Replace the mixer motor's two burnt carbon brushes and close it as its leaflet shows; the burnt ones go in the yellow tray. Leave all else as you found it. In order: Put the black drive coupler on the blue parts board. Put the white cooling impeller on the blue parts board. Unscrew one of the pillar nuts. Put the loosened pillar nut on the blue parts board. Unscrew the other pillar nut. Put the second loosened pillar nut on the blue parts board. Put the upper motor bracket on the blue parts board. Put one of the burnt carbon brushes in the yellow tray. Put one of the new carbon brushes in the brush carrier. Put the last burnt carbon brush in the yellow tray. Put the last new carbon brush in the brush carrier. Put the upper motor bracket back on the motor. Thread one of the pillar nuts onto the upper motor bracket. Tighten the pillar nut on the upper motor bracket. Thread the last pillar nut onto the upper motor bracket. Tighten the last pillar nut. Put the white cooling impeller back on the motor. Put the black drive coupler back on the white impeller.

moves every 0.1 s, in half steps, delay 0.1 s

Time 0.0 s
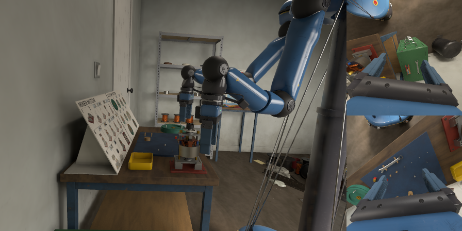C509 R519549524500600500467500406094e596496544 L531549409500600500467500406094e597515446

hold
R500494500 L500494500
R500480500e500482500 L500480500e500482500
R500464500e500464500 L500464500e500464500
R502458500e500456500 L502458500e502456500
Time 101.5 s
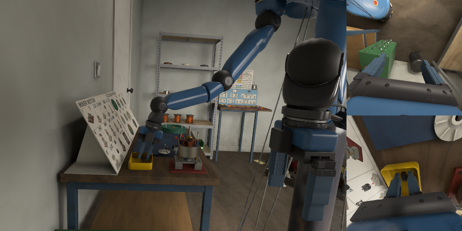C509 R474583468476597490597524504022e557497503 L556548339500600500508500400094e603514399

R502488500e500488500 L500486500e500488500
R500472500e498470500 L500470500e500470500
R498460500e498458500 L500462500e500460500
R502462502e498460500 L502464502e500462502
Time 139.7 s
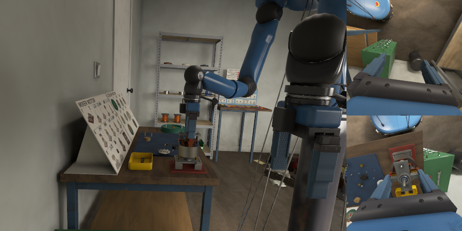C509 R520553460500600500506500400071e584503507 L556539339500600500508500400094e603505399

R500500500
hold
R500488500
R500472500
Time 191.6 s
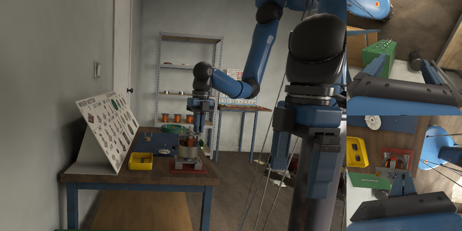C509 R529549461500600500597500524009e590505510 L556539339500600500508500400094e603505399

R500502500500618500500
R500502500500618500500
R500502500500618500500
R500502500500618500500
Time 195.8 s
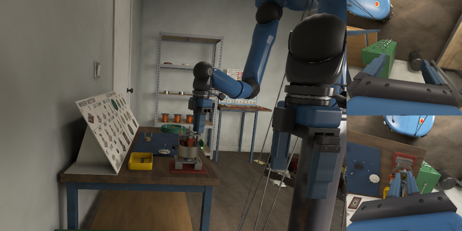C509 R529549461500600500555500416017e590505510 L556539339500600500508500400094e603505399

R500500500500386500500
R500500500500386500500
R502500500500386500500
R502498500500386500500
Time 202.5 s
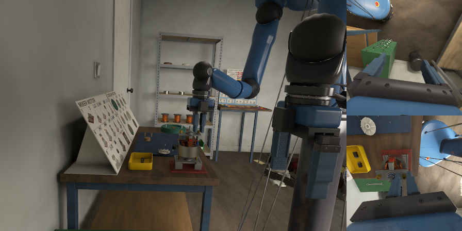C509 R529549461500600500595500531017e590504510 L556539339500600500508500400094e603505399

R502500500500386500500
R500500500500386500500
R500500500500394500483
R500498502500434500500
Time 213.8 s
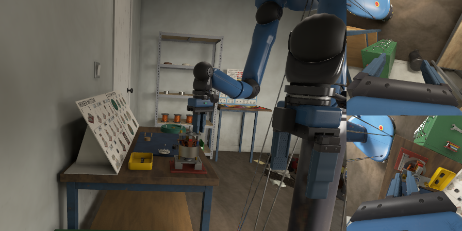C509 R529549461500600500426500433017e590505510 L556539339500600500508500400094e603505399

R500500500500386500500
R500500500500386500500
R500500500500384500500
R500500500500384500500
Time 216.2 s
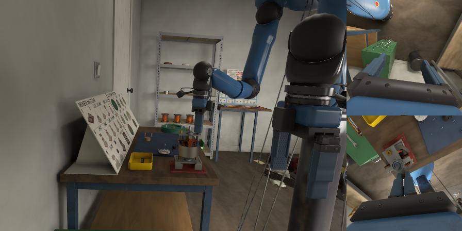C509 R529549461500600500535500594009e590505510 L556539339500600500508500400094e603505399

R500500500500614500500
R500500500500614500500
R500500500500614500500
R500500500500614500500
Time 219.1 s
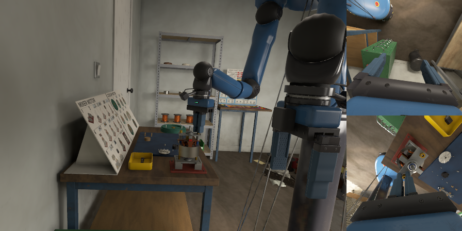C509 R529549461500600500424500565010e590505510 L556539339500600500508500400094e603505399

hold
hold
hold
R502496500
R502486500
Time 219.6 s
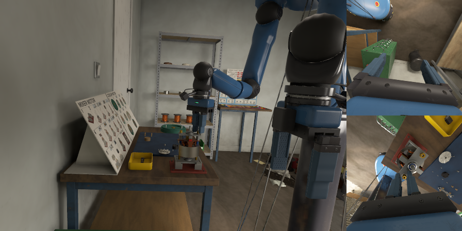C509 R529549461500600500424500565018e590505510 L556539339500600500508500400094e603505399

R500476502
R500468500
R498466502500496500540
R488478512500474500540
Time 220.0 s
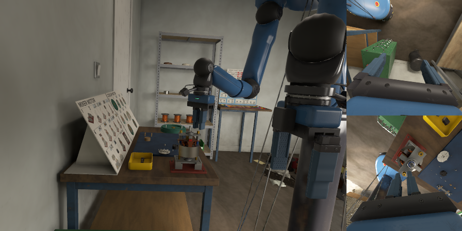C509 R529544461500600500424500565018e589504510 L556539339500600500508500400094e603505399

R475492525500450500540
R463510537500426500540
R454524544500410500540
R452536548500404500533
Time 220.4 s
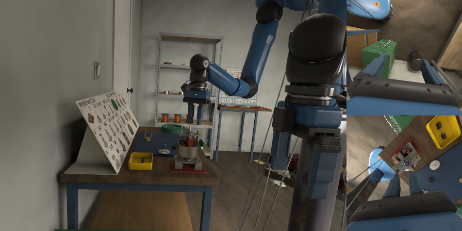C509 R524542466500600500406500534032e587504510 L556539339500600500508500400094e603505399

R452544548500402500500
R454552546502402500500
R454558546500402502500
R452562546500402502500
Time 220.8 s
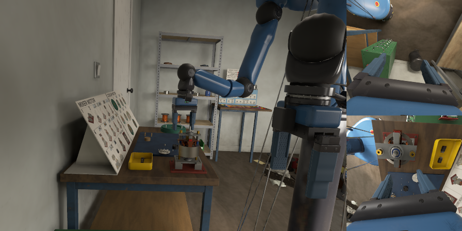C509 R513552476501600500407501462065e583503512 L556539339500600500508500400094e603505399

R452564546500402502500
R452562546500402500500
R454560546500404500500
R461554539500418502500
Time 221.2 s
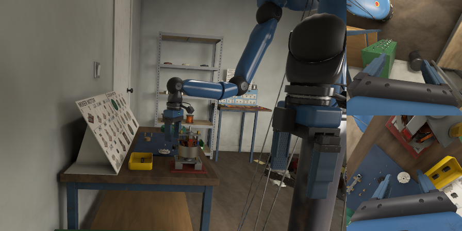C509 R503566486501600500458500409065e577501514 L556539339500600500508500400094e603505399

R471546529500436502500
R483536517500464502500
R494528506500488502500
R500516500
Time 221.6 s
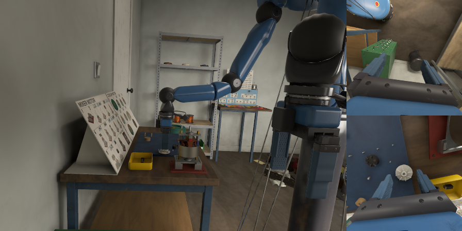C509 R496577493501600500504500400065e570499514 L556539339500600500508500400094e603505399

R500506498
hold
hold
hold
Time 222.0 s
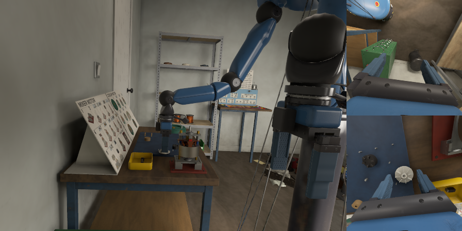C509 R496579493500600500505500400065e570498514 L556539339500600500508500400094e603505399

hold
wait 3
R500508502
R500516502
R500518500
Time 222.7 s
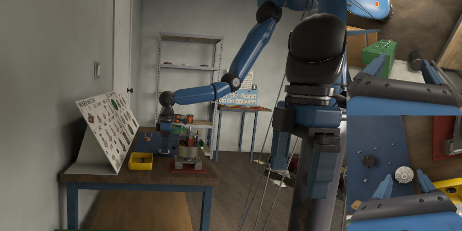C509 R496580493500600500505500400065e569498514 L556539339500600500508500400094e603505399

R500516500
R502510500
hold
hold
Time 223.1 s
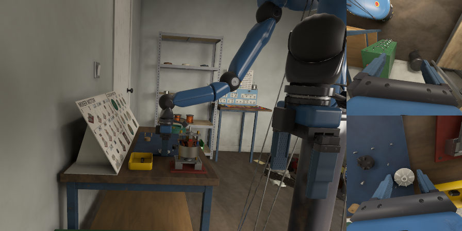C509 R496583493500600500505500400065e568497514 L556539339500600500508500400094e603505399

R500500500500500500476
hold
hold
hold
hold
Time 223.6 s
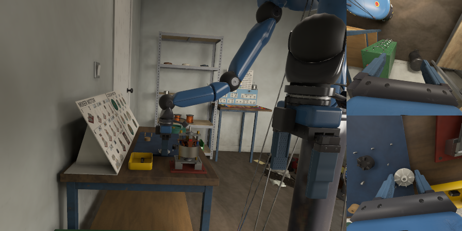C509 R496583493500600500505500400051e568497514 L556539339500600500508500400094e603505399

hold
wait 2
R500488500
R500472500
R500450500
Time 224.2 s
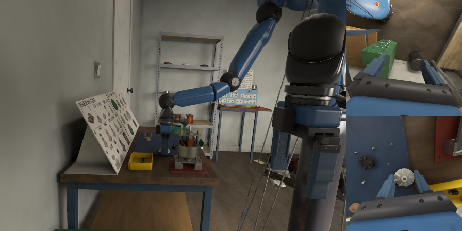C509 R495581493500600500505500400051e568498514 L556539339500600500508500400094e603505399

R502430498
R510412486
R523402471
R538398449
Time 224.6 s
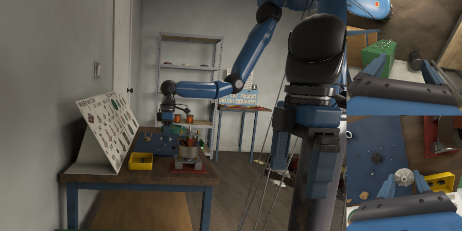C509 R497565491499600500505500400051e573500515 L556539339500600500508500400094e603505399

R552400432
R559412420
R561428418
R561454418
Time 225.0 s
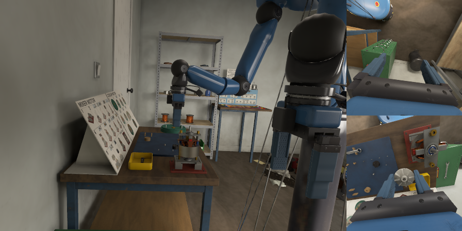C509 R508545476499600500505500400051e579502511 L556539339500600500508500400094e603505399

R555478424
R542496441
R529506461
R515508480
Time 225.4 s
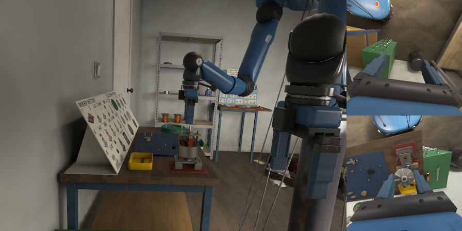C509 R519540462500600500505500400051e582502507 L556539339500600500508500400094e603505399

R504506494
hold
hold
hold
hold
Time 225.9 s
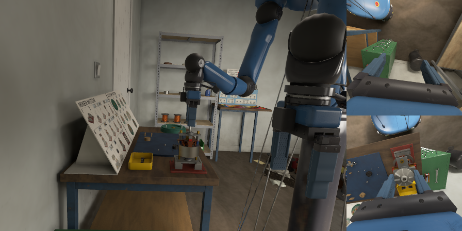C509 R520542460500600500505500400051e583502506 L556539339500600500508500400094e603505399

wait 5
R502500500
R502502500
R502506500
R500510500
R500514500
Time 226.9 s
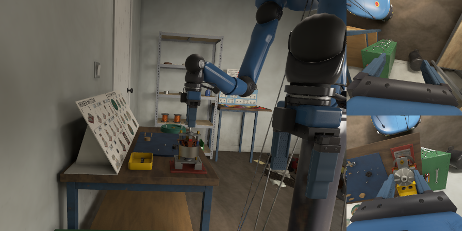C509 R520543460500600500505500400051e583502506 L556539339500600500508500400094e603505399

R500518502
R502520502
R500518500
R500514500
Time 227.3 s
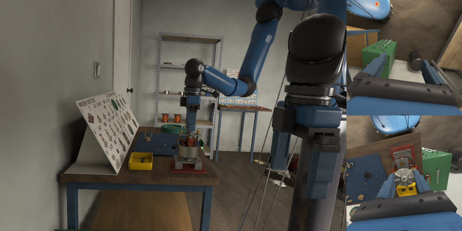C509 R520547460500600500505500400051e584502507 L556539339500600500508500400094e603505399

R500510500
R500506500
hold
hold
R500502500500500500514
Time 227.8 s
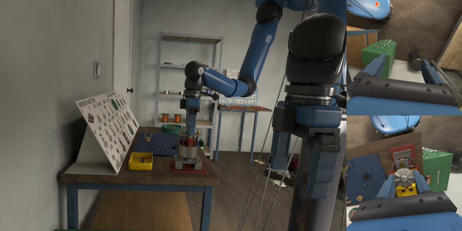C509 R520548460500600500505500400051e584503507 L556539339500600500508500400094e603505399

hold
hold
hold
hold
hold
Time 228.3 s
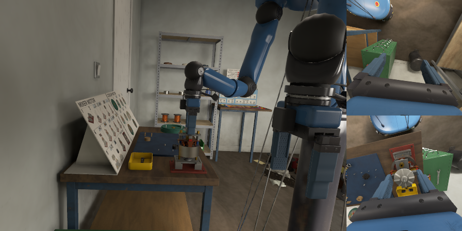C509 R520549460500600500505500400065e584503507 L556539339500600500508500400094e603505399

R502492500
R502482500
R500474500
R498470500
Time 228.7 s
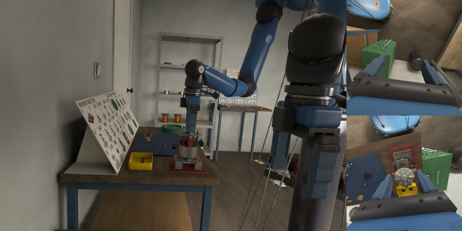C509 R521546460500600500505500400065e584503507 L556539339500600500508500400094e603505399

R498472508502500500479
R495476524
R490486548
R486500574
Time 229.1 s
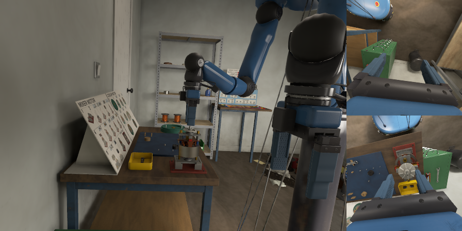C509 R519541464500600500505500400050e583502507 L556539339500600500508500400094e603505399

R479518591
R477540603
R476560609500500500500
R476576609
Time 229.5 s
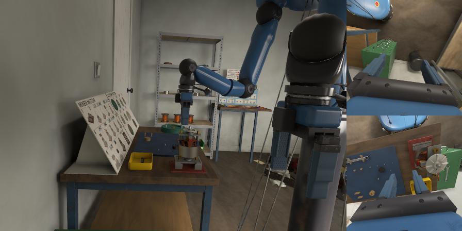C509 R515547485500600500505500400044e586504514 L556539339500600500508500400094e603505399

R477584603
R479586597
R483582581
R488576558
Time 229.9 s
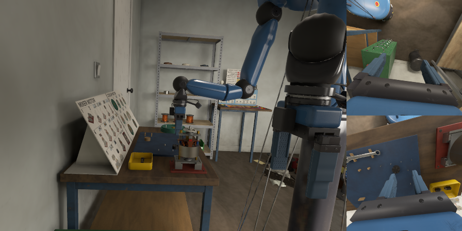C509 R510565507500600500505500400044e588505521 L556539339500600500508500400094e603505399

R493560532
R496540512
R498524502
R500512498
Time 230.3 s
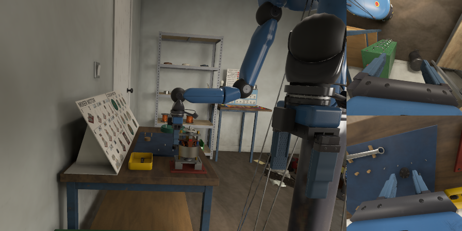C509 R508577513500600500505500400044e587505522 L556539339500600500508500400094e603505399

R500504498
hold
hold
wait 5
R502510500
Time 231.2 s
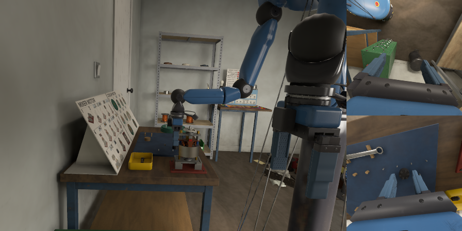C509 R508578513500600500505500400044e586505522 L556539339500600500508500400094e603505399

R502520500
R500522500
R500520500
hold
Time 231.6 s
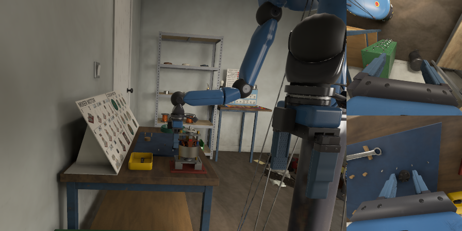C509 R508581513500600500505500400044e586505522 L556539339500600500508500400094e603505399

hold
R500500500
R500500500500500500476
R500500500
hold
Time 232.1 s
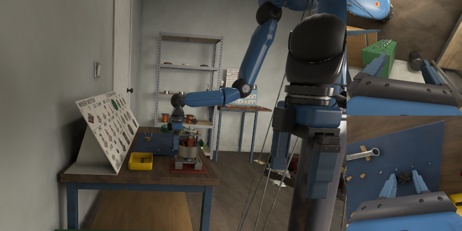C509 R508583512500600500505500400044e585505522 L556539339500600500508500400094e603505399

hold
hold
hold
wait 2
R500488500
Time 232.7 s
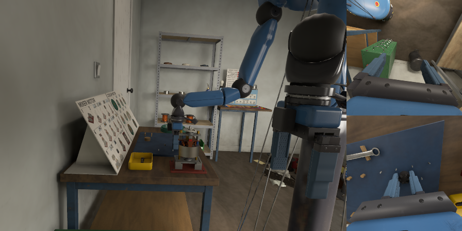C509 R508583512500600500505500400029e585505522 L556539339500600500508500400094e603505399

R500474500
R500460500
R502448498
R504436486
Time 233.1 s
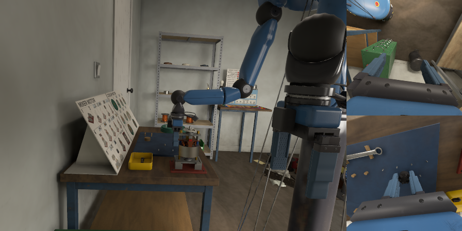C509 R508578512500600500505500400029e587505522 L556539339500600500508500400094e603505399

R507428466
R512424440
R519424417
R521424401
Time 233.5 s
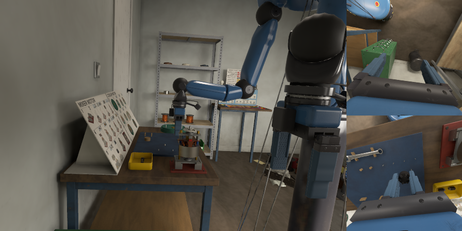C509 R510562505499600500505500400029e589505521 L556539339500600500508500400094e603505399

R524428393
R524436391
R524446391
R523460397
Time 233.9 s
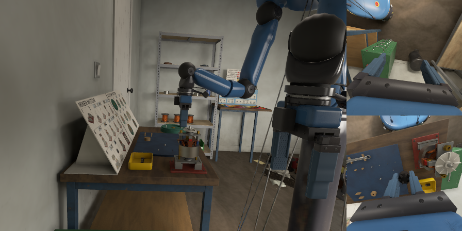C509 R515547483499600501505501400029e587505515 L556539339500600500508500400094e603505399

R521472407
R514484430
R510494454
R505500478
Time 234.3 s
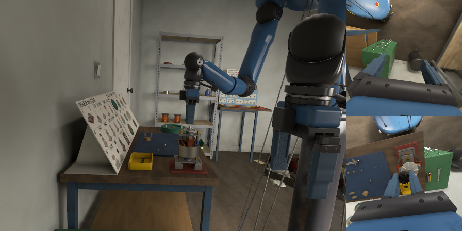C509 R520540463500600501505501400029e583502507 L556539339500600500508500400094e603505399

R502504494
R500506500
hold
R500502500
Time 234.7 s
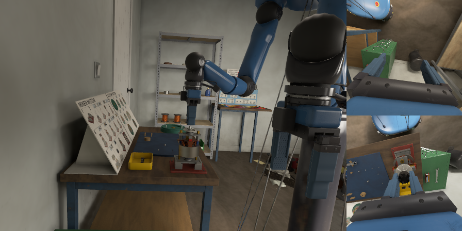C509 R520541460500600500505500400029e583502506 L556539339500600500508500400094e603505399

hold
hold
hold
hold
